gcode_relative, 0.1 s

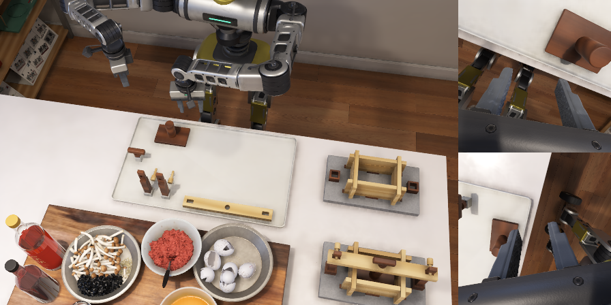R 350 -260 222, 0 0 -100, -84 -54 0, 34. L 337 -42 117, 0 1 -100, 28 -96 -1, 54. Base. Camera 1197 418 1432, -48 -19 -86, -30 95 -4

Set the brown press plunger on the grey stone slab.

M100 (base) 1.5 0.0 -0.2
